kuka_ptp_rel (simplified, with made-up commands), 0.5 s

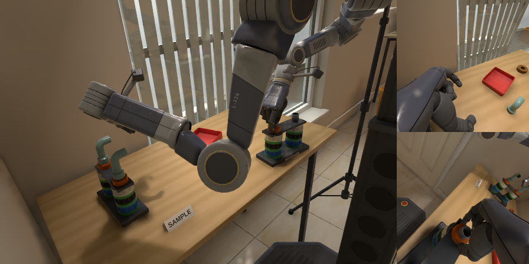R joints 55 60 -126 121 60 -44 -25, 226 -29 130, 0 1 -100, -14 99 1, 20, tips 3 21 123, 15 68 124, 6 45 63, -10 43 56, -22 42 51. L joints 85 31 -55 89 74 -90 -16, 422 320 203, -10 -59 -80, -99 17 0, 43, tips 15 -7 120, 15 -86 120, 6 -43 74, -10 -40 66, -21 -39 60. Torso joints 656. Base. Camera -208 634 534, 70 -54 -46, -65 -76 -9

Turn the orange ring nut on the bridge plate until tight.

R: PTP_REL {A1 -1.38, A2 1.89, A3 1.48, A4 0.43, A5 3.87, A6 -0.28, A7 -2.55}
R: GRIP(6.0)
R: SET_thumb({thumb_x -12.0, thumb_y -27.6, thumb_z 9.1})
R: SET_index({index_x -3.7, index_y 23.4, index_z 9.6})
L: PTP_REL {A1 0.09, A2 -0.08, A3 -0.03, A4 0.14, A5 -0.04, A6 -0.04, A7 0.01}
L: GRIP(42.9)
